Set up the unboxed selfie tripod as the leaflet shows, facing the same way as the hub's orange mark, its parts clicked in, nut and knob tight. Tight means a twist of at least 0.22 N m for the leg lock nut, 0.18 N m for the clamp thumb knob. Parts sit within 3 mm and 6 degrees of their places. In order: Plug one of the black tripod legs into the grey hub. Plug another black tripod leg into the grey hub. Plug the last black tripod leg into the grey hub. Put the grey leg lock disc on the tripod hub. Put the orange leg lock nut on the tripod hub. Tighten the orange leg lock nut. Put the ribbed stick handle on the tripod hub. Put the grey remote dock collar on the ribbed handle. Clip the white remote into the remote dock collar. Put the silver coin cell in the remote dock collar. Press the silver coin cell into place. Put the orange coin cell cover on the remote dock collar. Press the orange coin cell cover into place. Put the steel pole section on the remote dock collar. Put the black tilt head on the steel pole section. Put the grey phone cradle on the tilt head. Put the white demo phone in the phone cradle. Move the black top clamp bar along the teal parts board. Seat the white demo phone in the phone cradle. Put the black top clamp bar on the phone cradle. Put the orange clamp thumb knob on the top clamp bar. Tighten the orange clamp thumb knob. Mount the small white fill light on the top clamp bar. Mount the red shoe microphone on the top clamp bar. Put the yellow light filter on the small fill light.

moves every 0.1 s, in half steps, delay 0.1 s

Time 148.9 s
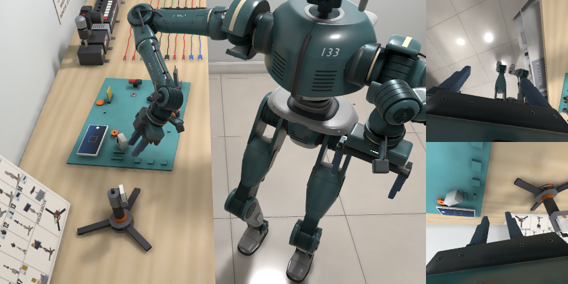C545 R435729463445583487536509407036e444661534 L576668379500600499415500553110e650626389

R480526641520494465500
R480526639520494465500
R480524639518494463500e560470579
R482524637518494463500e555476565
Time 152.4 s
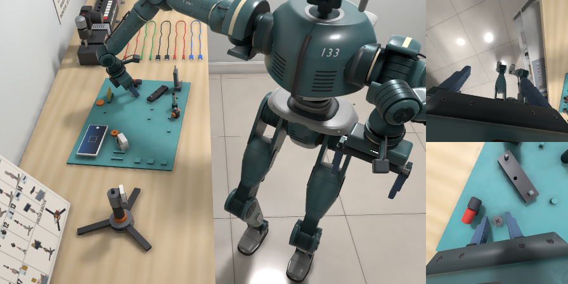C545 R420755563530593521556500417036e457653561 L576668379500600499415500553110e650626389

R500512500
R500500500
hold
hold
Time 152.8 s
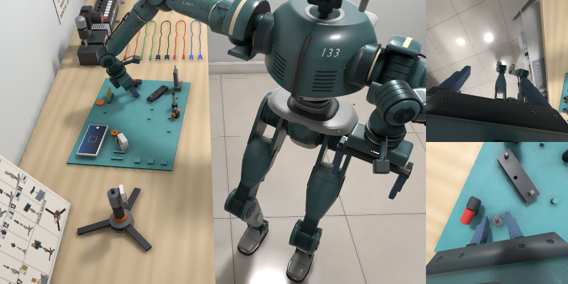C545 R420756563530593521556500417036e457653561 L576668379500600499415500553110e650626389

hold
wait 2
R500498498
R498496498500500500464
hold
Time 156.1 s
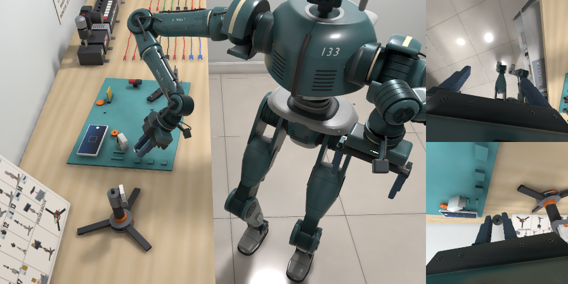C545 R440733458433573484533510406023e444666528 L576668379500600499415501553110e650625389

R528474369478500535500
R526476379480502533500
R519478389483500531500e531528387
R504484414487500521500e526512421
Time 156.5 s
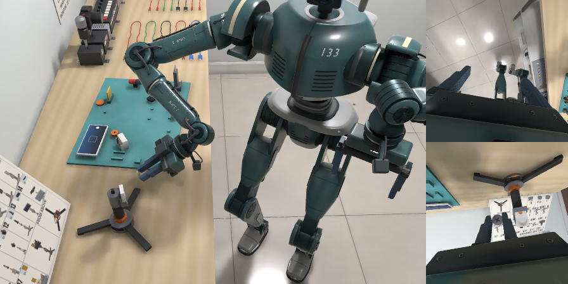C545 R446728431417550476529503404023e446676498 L576668379500600499415501553110e650626389

R489488439491500514500e516504455
R481496469496498506500e507500484
R483500487498498502500
R488500497
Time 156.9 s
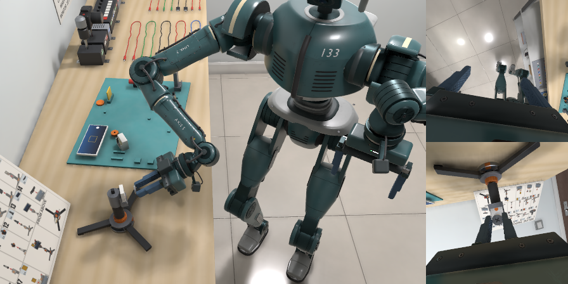C545 R444725417411538473529500404023e450678487 L576668379500600499415501553110e650626389

hold
hold
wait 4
R498500500
R492502498
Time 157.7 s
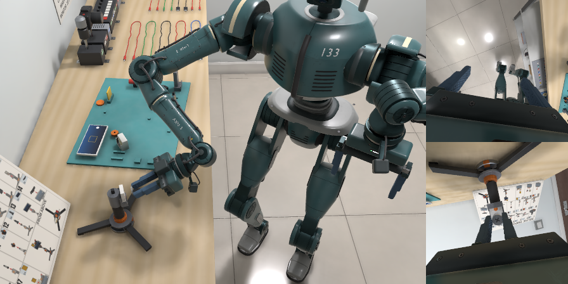C545 R443725417412538473530500404023e450677488 L576668379500600499415500553110e650626389

R488502497
R488502497500502500500
R490502498
R492502498
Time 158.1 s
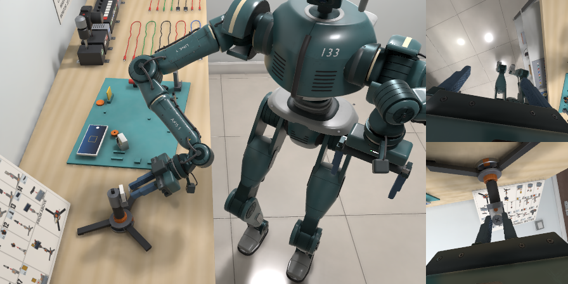C545 R441725417411538473529500404023e449677488 L576668379500600499415500553110e650626389

R490502498
R490500498
R494500498
R496500498
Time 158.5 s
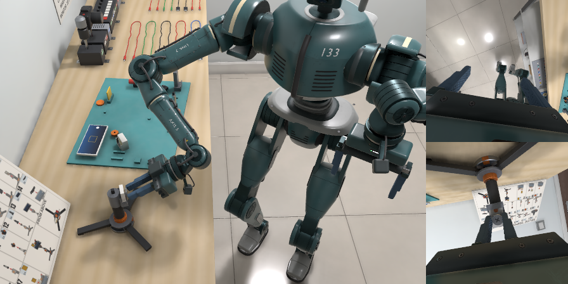C545 R439726416411538473529500404023e449677488 L576668379500600499415500553110e650626389

R496500498
R494500498
R494500498
R494500500
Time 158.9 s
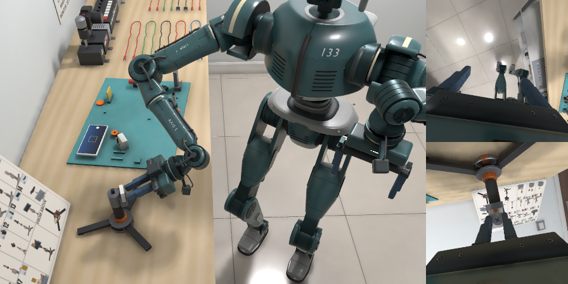C545 R438726416411538473529500404023e449677488 L576668379500600499415500553110e650626389

R494500500
R500500500
hold
hold
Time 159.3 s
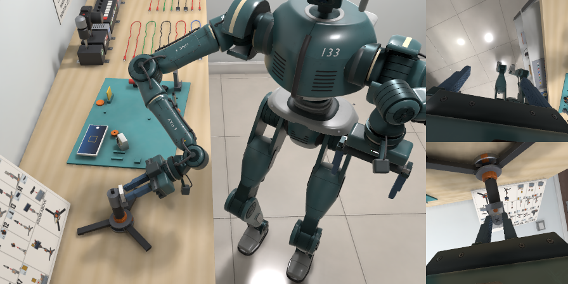C545 R438726416411538473529500404023e449677489 L576668379500600499415500553110e650626389

hold
hold
hold
R498500500
hold
R496500500
hold
hold
R498500500
R500500500
hold
R500500500
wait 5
R502500500
hold
hold
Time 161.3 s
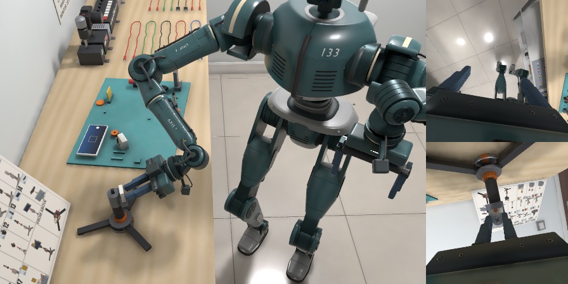C545 R438726416411538473529500404023e449677489 L576668379500600499415500553110e650626389

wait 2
R498500500
hold
R498500500
hold
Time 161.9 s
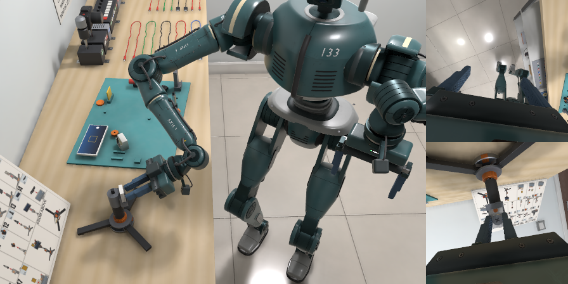C545 R438726416411538473529500404023e449677489 L576668379500600499415500553110e650626389

hold
R500500500500500502513
hold
hold
hold
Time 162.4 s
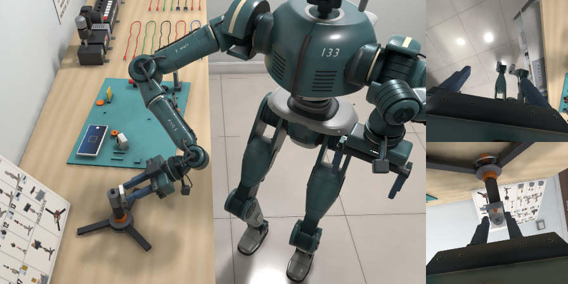C545 R438726416411537473529500404036e449677488 L576668379500600499415500553110e650626389

R504498500
R514494505
R520484507506498496500
R524474507516494491500
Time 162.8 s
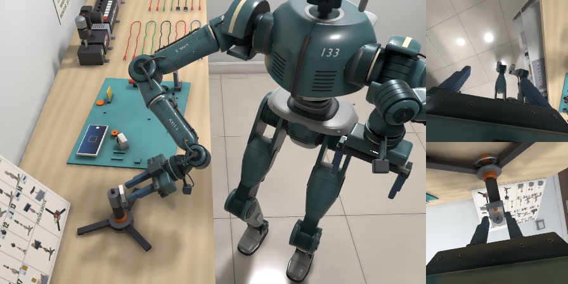C545 R439725416411537473529500404036e449677488 L576668379500600499415500553110e650626389

R514462503531486485500
R500454500547478480500
R488452497555472474540e479434521
R482458495559466471500e483434519
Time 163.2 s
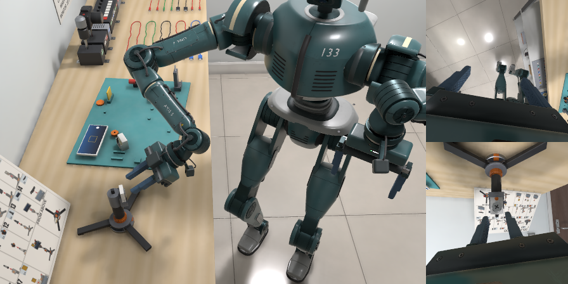C545 R441715417422558476545524414039e445666492 L576668379500600499415500553110e650626389

R482464495557460471500e487444521
R484472495553456468500
R484480495550454466500
R484488495548450466500
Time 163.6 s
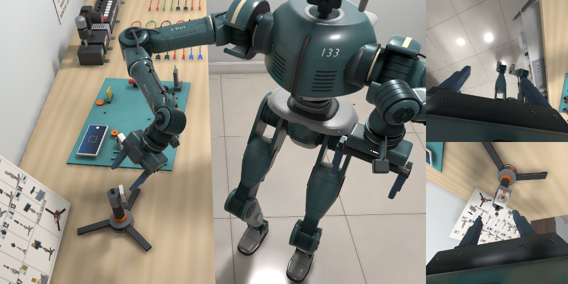C545 R438709416442579482571539442070e444658495 L576668379500600499415500553110e650626389

R486496497544446466500
R488502497538444464500
R488510497532444461500
R488518495528442461500
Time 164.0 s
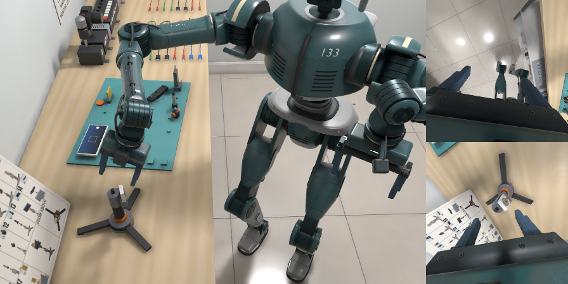C545 R435708415471595491595528486076e444655495 L576668379500600499415500553110e650626389

R490526498522446463500
R492532498515456469500
R494532500511468478500
R496526500504482490500
